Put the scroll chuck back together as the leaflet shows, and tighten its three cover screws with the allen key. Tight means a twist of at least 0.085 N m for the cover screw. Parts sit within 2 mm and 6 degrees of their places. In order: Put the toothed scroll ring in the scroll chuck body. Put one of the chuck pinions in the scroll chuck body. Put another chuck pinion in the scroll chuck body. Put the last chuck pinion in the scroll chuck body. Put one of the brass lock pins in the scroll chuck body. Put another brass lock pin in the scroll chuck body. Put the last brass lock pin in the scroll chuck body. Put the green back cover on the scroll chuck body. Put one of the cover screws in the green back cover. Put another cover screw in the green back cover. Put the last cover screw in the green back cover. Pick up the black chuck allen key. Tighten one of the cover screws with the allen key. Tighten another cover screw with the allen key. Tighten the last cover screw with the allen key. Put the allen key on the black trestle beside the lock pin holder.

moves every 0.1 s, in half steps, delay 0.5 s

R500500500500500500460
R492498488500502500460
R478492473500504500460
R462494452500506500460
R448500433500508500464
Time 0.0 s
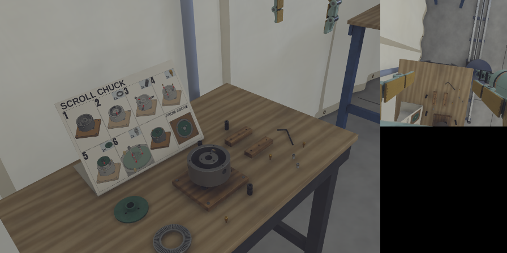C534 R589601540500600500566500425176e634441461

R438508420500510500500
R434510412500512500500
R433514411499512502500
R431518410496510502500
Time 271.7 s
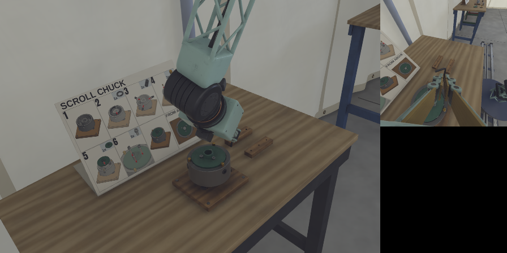C534 R523644453521576561588513453004e554472401

R547518537466490514500
R543516536467494512500
R540516537469496511500
R538516535469498511500
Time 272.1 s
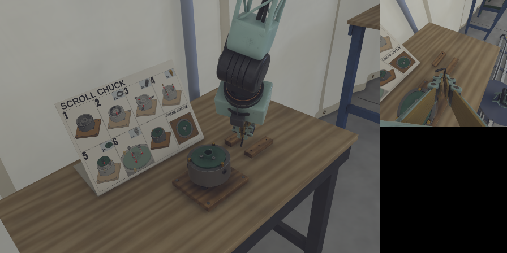C534 R533648461503588548593515467004e567462414

R537518534469498511500
R538520533470498512500
R537520534470498512500
R537520534469498511500
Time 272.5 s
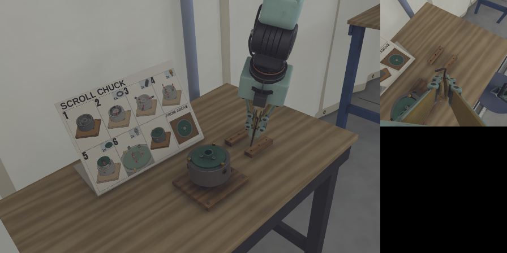C534 R542651468493596527594516469004e579457433

R538520535465498508500
R540522537464498507500
R545526540463496509500
R540524539464494510500
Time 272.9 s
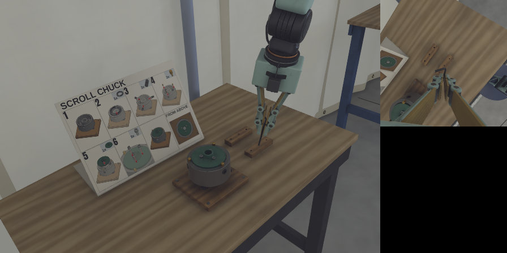C534 R549655475484599506593517467004e588458453

R540526539464490507500
R541528542464488507500
R539530541465484503500
R537530540468480502500
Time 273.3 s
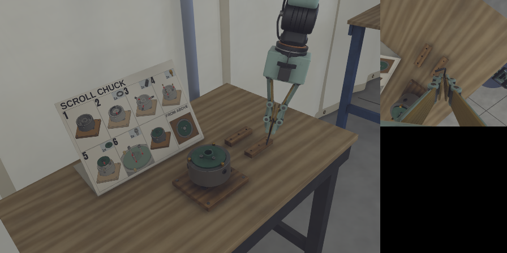C534 R557659482479596482593514465004e597464475

R534530537470474499500
R532530533471472498500
R526528531477472494500
R520528526481472492500
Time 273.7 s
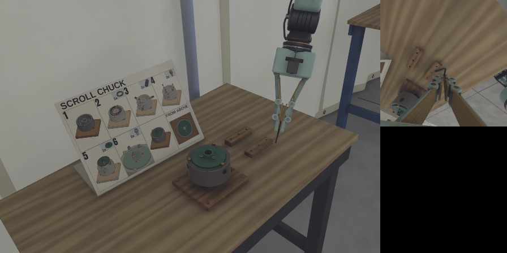C534 R566664490477587456595510470004e604478499

R515526520486476492500
R508524512491482493500
R502522504495488496500
R497520500
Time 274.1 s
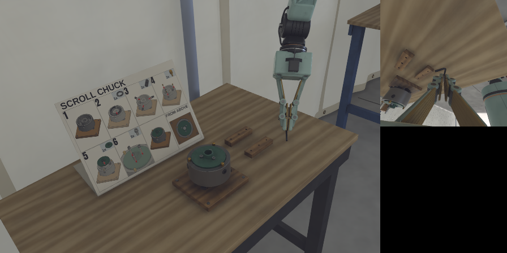C534 R573670497488576436599505487004e604495515

R496518499
R497512500
hold
hold
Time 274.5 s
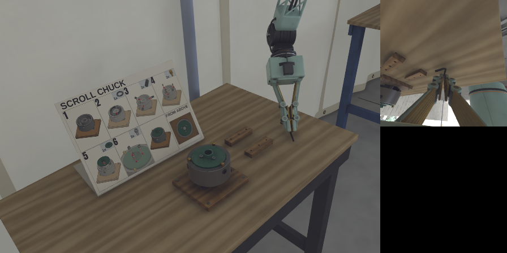C534 R576674500500570429600500500004e599507520

R500498500502500501514
R500500500500500500512
hold
hold
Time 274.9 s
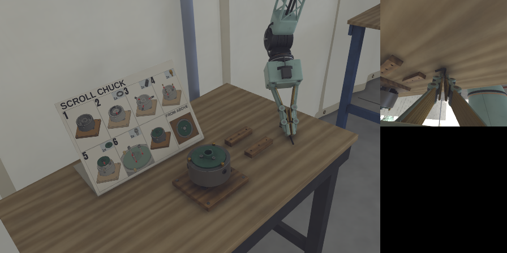C534 R576677500501570429600500501004e598509521

hold
R500492500
R499480502500500500532
R500458510
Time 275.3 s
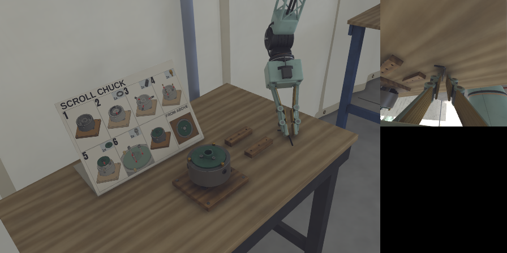C534 R576677500501571429600500501018e598508521

R500438523
R500420536
R501408541
R499414540
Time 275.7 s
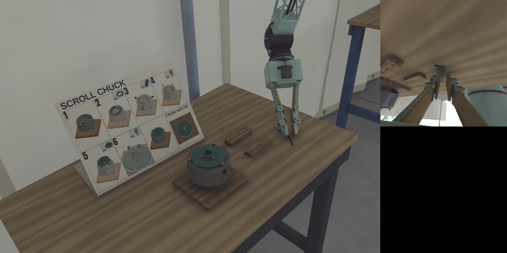C534 R576675500501571429600500501018e599507520

R500428536
R500454523
hold
R500498500
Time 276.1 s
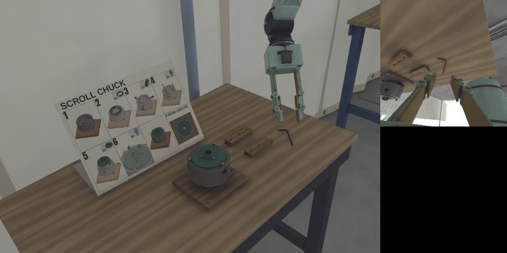C534 R576657508500571430600500501050e604496516

hold
R500500500
hold
hold
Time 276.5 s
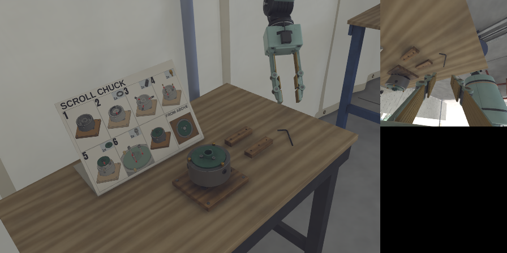C534 R576649512500571430600500501050e607491513

hold
hold
hold
hold
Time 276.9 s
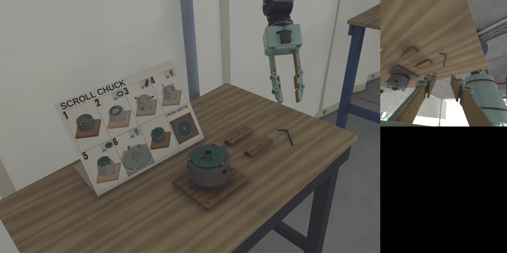C534 R575649512501571429600500501050e607492514

hold
hold
hold
hold
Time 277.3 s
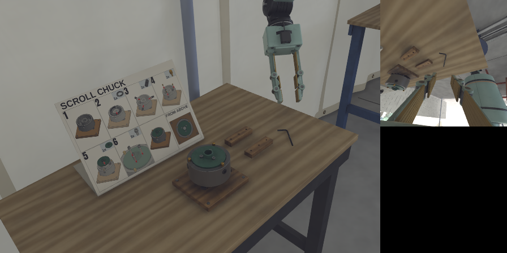C534 R575649512501571429600500501050e607492514

hold
hold
hold
hold
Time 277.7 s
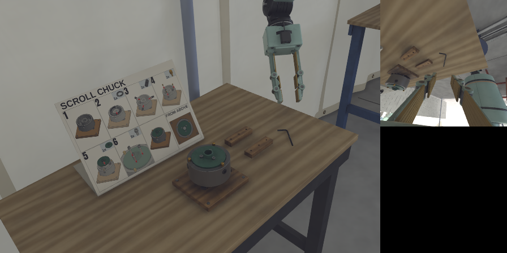C534 R575649512501571429600500501050e607492514

done
